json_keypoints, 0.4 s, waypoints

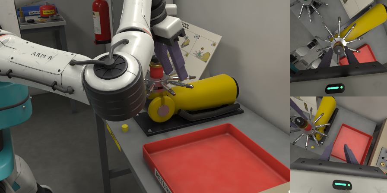R 501 -222 281, 40 9 -91, 22 -98 0, 46. L 549 -11 254, 0 0 -100, 88 -48 0, 50. Camera 117 -881 581, 37 82 -44, 91 -42 -3
{"right": {"points": [452.3, -232.8, 390.5, 493.5, -189.4, 281.3, 508.0, -254.2, 281.2]}, "left": {"points": [549.2, -11.3, 374.4, 580.1, -28.2, 254.5, 518.8, 5.3, 254.3]}}

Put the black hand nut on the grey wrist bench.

{"right": {"points": [452.3, -232.8, 390.6, 493.5, -189.4, 281.4, 508.0, -254.2, 281.3]}, "left": {"points": [549.5, -10.9, 373.5, 555.5, -45.5, 253.5, 543.4, 23.3, 253.4]}}
